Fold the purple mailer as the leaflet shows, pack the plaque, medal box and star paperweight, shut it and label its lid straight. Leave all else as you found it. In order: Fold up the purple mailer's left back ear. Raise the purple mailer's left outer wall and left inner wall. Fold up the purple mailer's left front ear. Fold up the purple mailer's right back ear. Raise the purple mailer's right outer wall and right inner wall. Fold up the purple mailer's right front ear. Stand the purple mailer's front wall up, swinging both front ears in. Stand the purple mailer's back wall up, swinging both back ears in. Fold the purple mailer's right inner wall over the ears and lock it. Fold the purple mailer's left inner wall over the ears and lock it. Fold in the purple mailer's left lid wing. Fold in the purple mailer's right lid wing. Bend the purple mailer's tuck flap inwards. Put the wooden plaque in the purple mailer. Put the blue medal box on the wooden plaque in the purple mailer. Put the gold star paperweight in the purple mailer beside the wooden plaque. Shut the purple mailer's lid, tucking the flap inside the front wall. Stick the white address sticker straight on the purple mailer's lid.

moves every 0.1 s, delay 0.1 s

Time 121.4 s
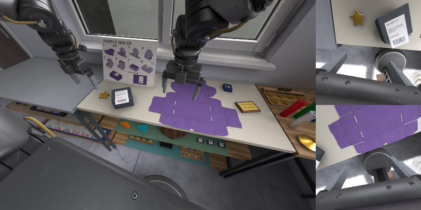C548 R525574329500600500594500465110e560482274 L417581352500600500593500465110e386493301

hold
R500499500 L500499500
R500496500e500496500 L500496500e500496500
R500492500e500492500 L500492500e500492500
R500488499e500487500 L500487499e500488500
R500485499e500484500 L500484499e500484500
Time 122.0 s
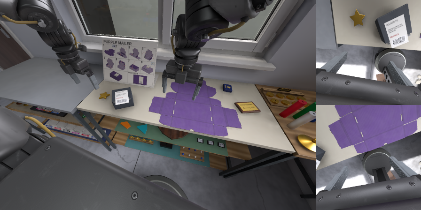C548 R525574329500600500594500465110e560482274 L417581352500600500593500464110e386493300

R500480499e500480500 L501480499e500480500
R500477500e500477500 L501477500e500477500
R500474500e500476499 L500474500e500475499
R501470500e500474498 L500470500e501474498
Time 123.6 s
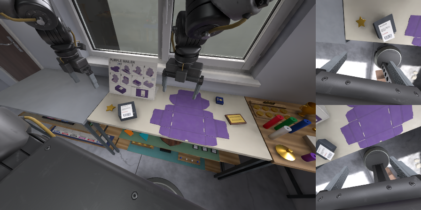C548 R525573329500600500594500465110e560480273 L417579352500600500593500464110e386491300

R500477500e500477500 L501477499e500477500
R501478500e500477500 L500478500e500478500
R500477500e500477500 L500477500e500477500
R500477500e500477500 L500477500e500477500
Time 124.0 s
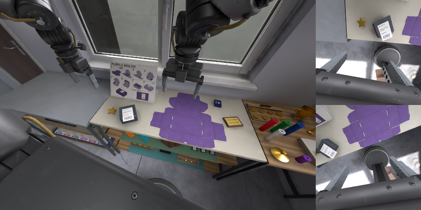C548 R525573329500600500594500465110e560480273 L417579352500600500593500464110e386491300

R500477500e500477500 L500477500e500477500
R501477499e500477500 L500476500e500477500
R500477499e500477500 L500477500e500477500
R500476500e500477500 L501476500e500477500
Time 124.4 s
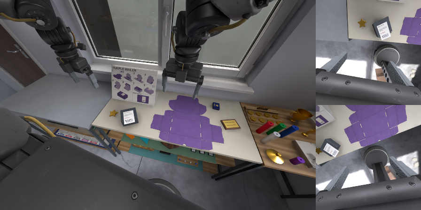C548 R525573329500600500594500465110e560480273 L417579352500600500593500464110e386491300

R500476500e500477500 L501476499e500477500
R500478500e500477500 L500478500e500477500
R500477499e500477500 L500477500e500477500
R500477500e500477500 L500477500e500477500
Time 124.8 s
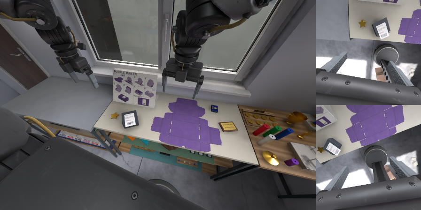C548 R525573329500600500594500465110e560481273 L417579352500600500593500464110e386492300

R501476500e500477500 L501476499e500477500
R501477500e500477500 L500477499e500477500
R500478499e500477500 L500478500e500478500
R500478500e500478500 L500478500e500478500
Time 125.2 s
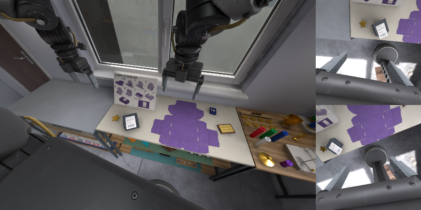C548 R525573329500600500594500465110e560480273 L417579352500600500593500465110e386491300

R500478500e500478500 L500478500e500478500
R500478500e500478501 L500478500e500478500
R500480500e501478501 L500479500e499478501
R500483499e501479503 L501483499e499480503
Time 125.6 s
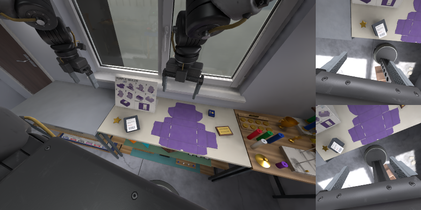C548 R525573329500600500594500465110e560481273 L417579352500600500593500464110e386493300

R501487500e501484502 L501487499e499484502
R501491500e500490501 L501492500e499490501
L500496500
hold
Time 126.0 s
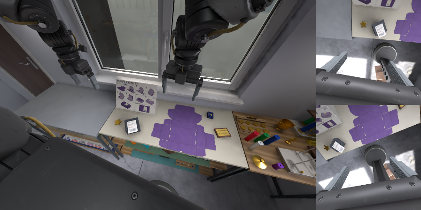C548 R525575329500600500594500465110e560482274 L417581352500600500593500465110e386493301

hold
R500499499
L501501501501501499500
L502505504502503497500
L503510507504506495500
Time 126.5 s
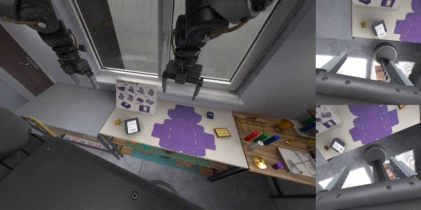C548 R525574329500600500594500465110e560482274 L417581352500600500593500464110e385494301

L504515511506509493500e486514499
L507520514508512490500e482519498
L510524517510514488500e478525497
L515527519513515486500e474534497
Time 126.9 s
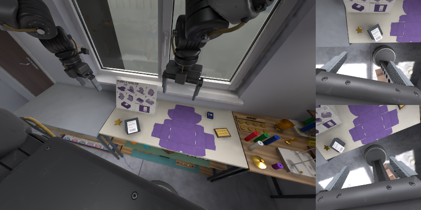C548 R525575329500600500594500465110e560482274 L420588357512599508587494452110e378502300

L519528522517516484500e472540496
L524527524520516483500e471546496
L529527526523515482500e471554496
L534524527526513482500e474560496
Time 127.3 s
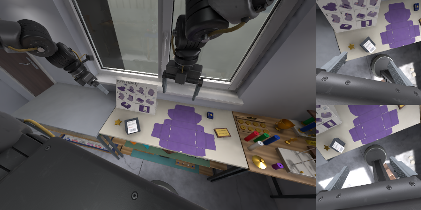C548 R525575329500600500594500465110e561482274 L427599366535590525573490432110e368519299

R500500500 L537520527529510482500e478565496
L540515528531507482500e481571496
L539510527531503483500e487575497
L538506525531498484500e495578498
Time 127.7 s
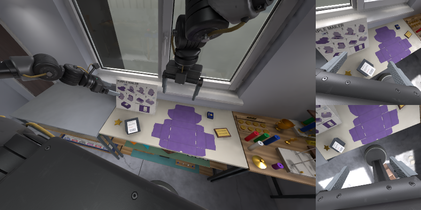C548 R525575329500600500594500465110e561482274 L441607377558565549563503422110e361545298

Re500501500 L536503523529493486500e502579499
L533503520526488487500e509579500
L529505516522485489500e516579501
L525506511517482490500e524576501
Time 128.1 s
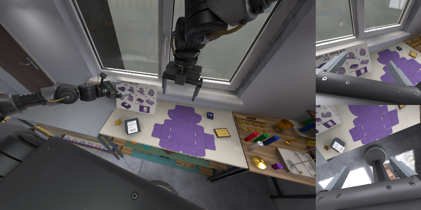C548 R525575329500600500594500465110e561482274 L454608385560532573572518433110e363575298

L523511505511480492500e531575501
L523516500505480493500e537571502
L524521495500482495500e542566502
L526525490495484497500e545559502
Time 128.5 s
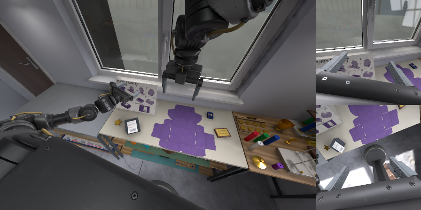C548 R525574329500600500594500465110e561482274 L463613387542516589588518455110e376602299

L529528485491487498500e547552502
L532529481488490498500e548545502
L534529477487494498500e548539501
L535527475486497499500e546533501
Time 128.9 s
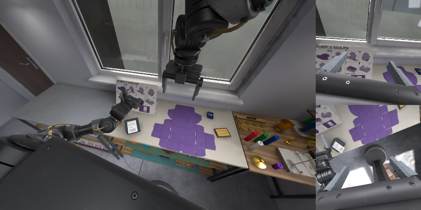C548 R525574329500600500594500465110e560482274 L472623382529525592594511468110e390616299

L535525473486499499500e543528501
L534521474487501499500e540522501
L532518475489502500500e535517500
L527514478490503500500e529513500
